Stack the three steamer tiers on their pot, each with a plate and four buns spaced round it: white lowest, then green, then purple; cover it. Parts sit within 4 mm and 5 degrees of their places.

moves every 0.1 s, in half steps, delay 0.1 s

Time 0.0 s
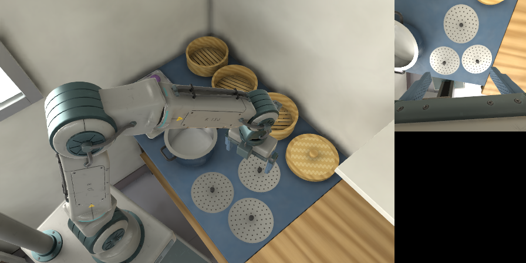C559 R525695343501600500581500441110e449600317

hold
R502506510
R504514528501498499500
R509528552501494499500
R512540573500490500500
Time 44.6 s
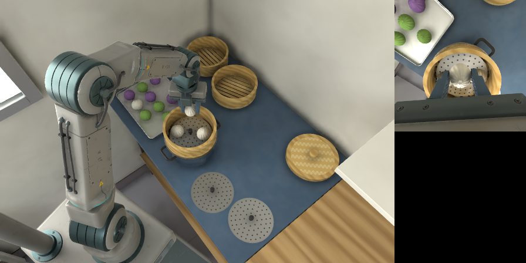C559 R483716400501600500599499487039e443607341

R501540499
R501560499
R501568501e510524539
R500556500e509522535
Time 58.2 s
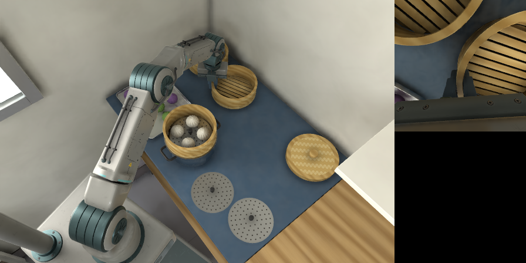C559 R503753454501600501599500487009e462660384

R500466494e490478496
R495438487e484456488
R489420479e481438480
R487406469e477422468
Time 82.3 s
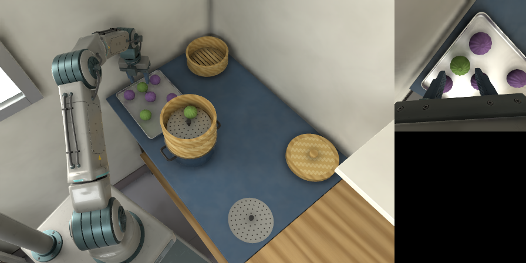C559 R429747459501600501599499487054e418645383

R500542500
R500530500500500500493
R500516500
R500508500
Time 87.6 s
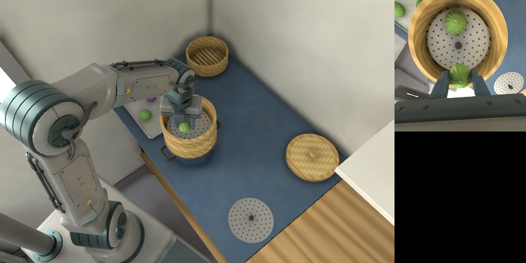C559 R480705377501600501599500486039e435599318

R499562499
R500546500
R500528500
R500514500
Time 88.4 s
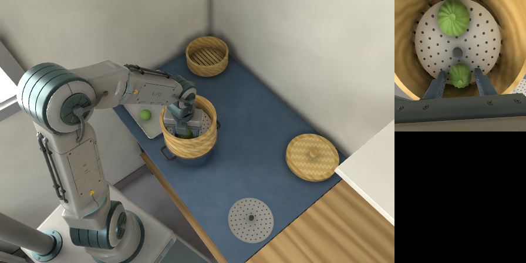C559 R480719377500600501599500486054e437601329

hold
hold
R500480500
R500456500500502500500
R497428500500510500500
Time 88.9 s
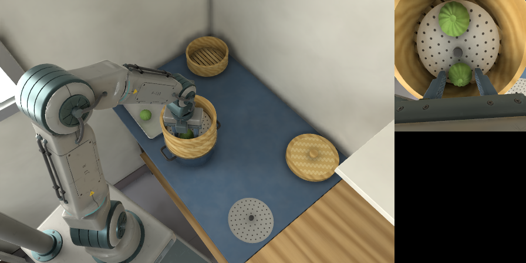C559 R480716377500600501599500486054e436601328

R495408506500518500500
R488398513499520501500
R477402522499520501500
R462416539500520500500
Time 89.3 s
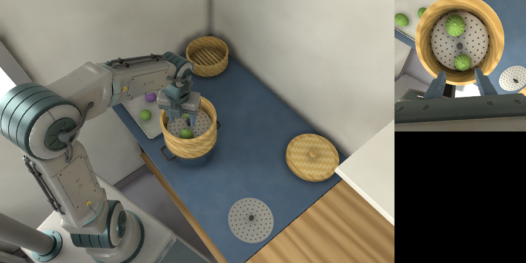C559 R478697379500600501596500474054e434598316

R447434555500520500500
R435468568500520500500
R430500574499520501500
R433530571499520501500
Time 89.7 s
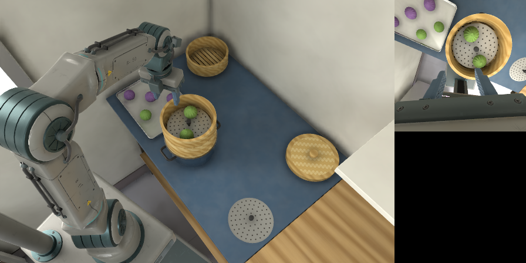C559 R466686391500600501591500459054e432598314

R437550567500520500500
R443568559501520499500
R450578552500520500500
R457586544500520500500e476526570
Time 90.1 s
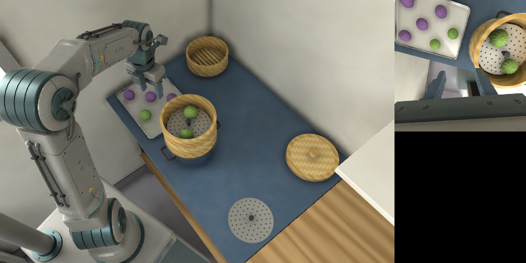C559 R453697405501600500584499446054e429600327

R461590540501520501500e474530571
R465592536501520501500
R469594534503522500500
R469594534501520499500
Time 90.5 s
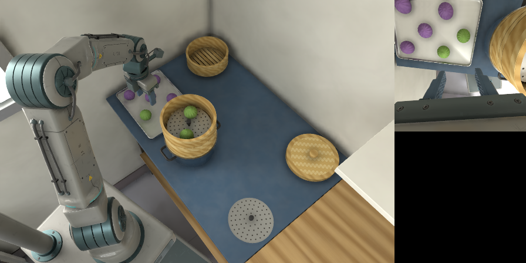C559 R444717414500600500575500433054e424607343

R466594534500520500500
R469588534500520500500
R473580530501520501500
R478560521503512500500
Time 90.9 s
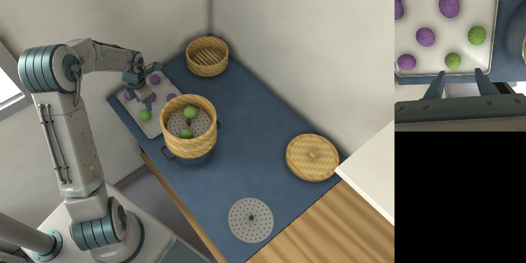C559 R438737421500600500563500423054e420617358

R485540513
R493518507
hold
hold
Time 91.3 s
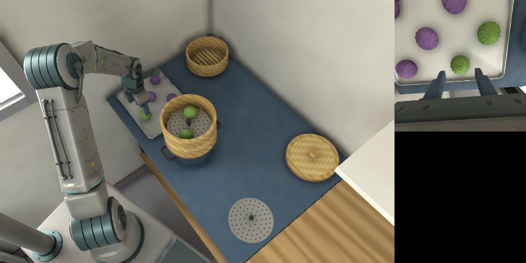C559 R435745424501600501561500421054e418623365

hold
hold
hold
R500512500
R500528500
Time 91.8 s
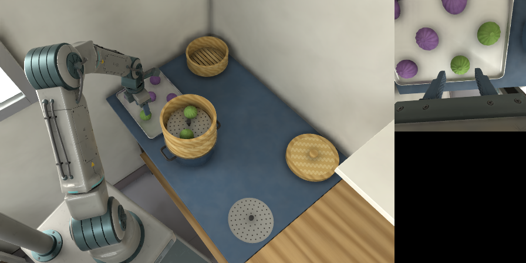C559 R435745424500600501561500421054e418623365

R500544500
R500550500
R501540499
R501528499500500500493
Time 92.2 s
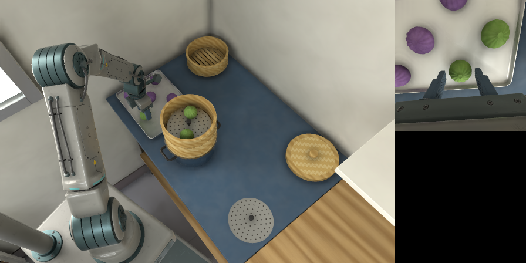C559 R435754424500600501561500421054e418627369

R500516500
R499508501
hold
hold
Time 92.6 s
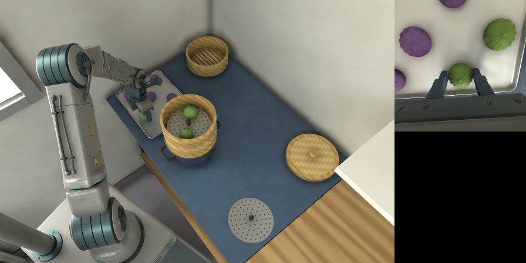C559 R435757424500600501561500421047e419629372

R500500500500500500496
hold
R501500499500500500493
hold
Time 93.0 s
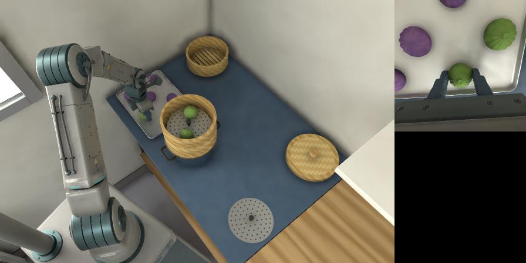C559 R435757424500600501561500421043e419629372

hold
hold
hold
R500484500500504500500
R501464499500508500500
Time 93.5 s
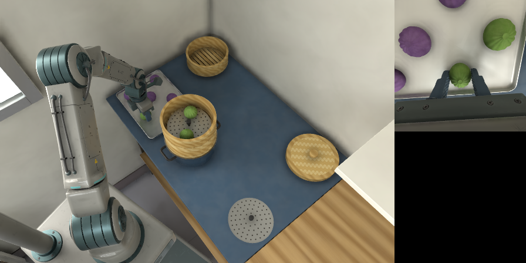C559 R435757424500600501561500421039e419629372

R505436494500516500500
R512418490500524500500
R518406484500528500500
R524402476500528500500
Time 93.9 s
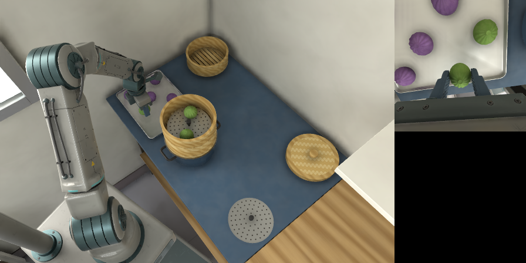C559 R436745423500600501551500414039e418622365

R531404469500528500500
R537408463499528501500
R542412460499526501500
R545414457500526500500
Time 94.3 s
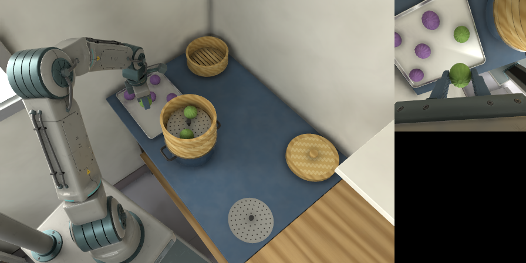C559 R443724416500600501532501405039e419612351

R549418452499528499500
R551424449499528499500
R558434445500528500500
R564448439500528500500
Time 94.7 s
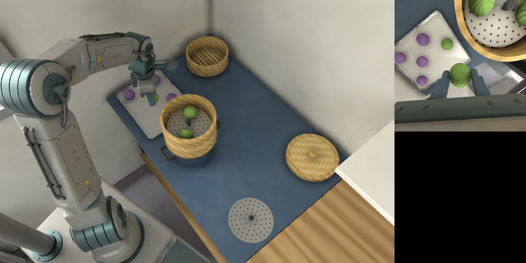C559 R453706406500600501512501401039e423604336

R566472436500528500500
R562494440499526499500
R543512458497518500500
R524520476499510501500e499502507
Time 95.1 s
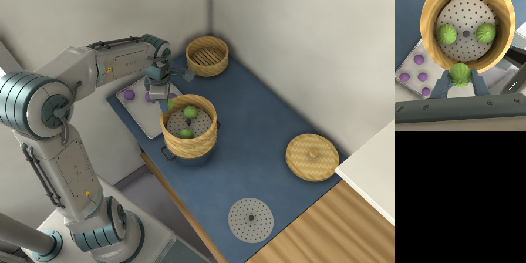C559 R467699393500600501491501400039e429600325

R510516492500504500500
R501504499
hold
hold
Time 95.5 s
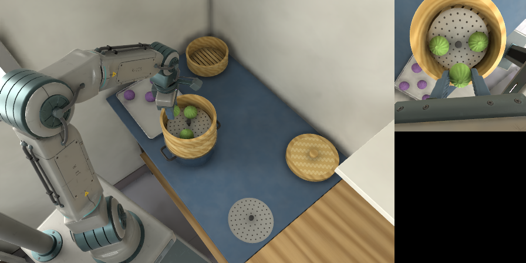C559 R470702390500600500486500401039e429600325

R499520501
R499542501
R501560501
R503568500
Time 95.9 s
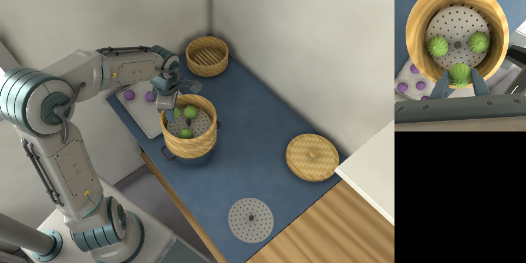C559 R470706390500600500487500401039e428601328

R501558499
R500538500
R499520499
R499508499500500500515
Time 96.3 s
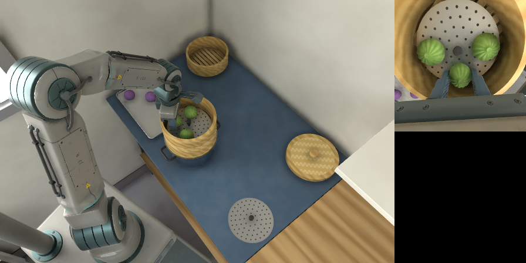C559 R470718390500600500487500401039e428604337

R500502500
hold
hold
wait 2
R500480500
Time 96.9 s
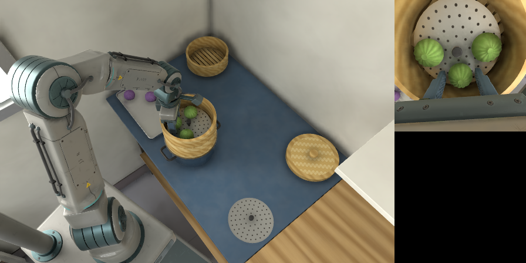C559 R470720390500600500487500401054e428604338

R500456500501500499500
R499428501501502499500
R497410503
R495402514500504500500
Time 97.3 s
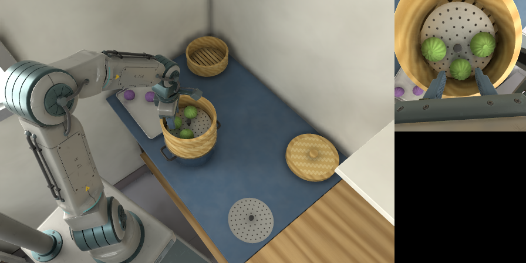C559 R470711390501600501486501401054e428602331

R489406527499506501500
R477434555499506501500
R468470579500506500500
R467518584499506499500
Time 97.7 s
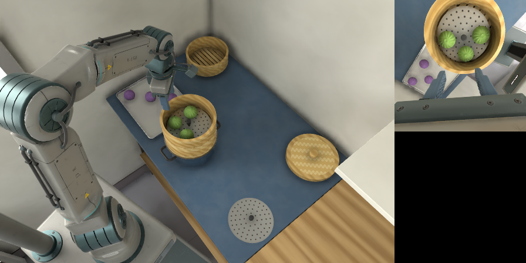C559 R467692396500600501482501402054e428600325

R471556574500506500500e469532585
R479582556500506500500
R484594542500506500500
R489600530501506501500
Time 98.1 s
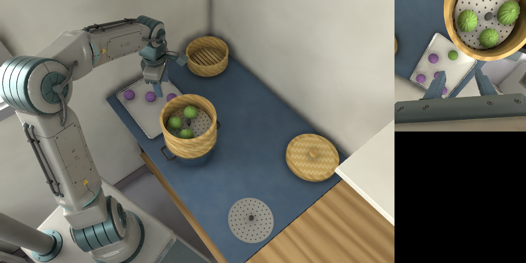C559 R461701412501600500478500402054e422606342

R490602526503506500500
R493602523501506499500
R494602519500506500500
R495596514
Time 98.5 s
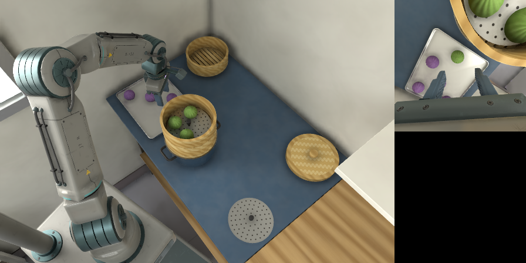C559 R458723418501600500474500404054e420615356

R496588510
R499566504501502499500
R501542501
R500520500
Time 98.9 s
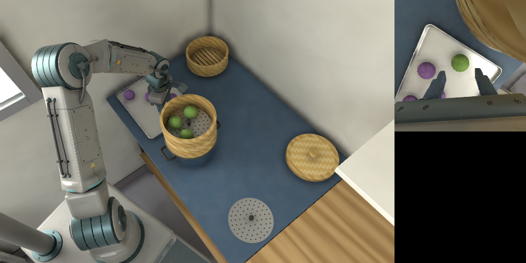C559 R458742421501600500472500404054e421624367

hold
hold
R500498500
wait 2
R500512500
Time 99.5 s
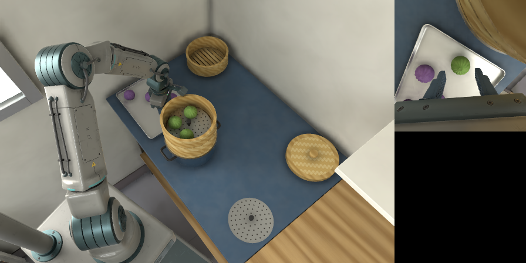C559 R458744421501600500471501404054e421625368

R500526500
R500542500
R499548499
R500542497
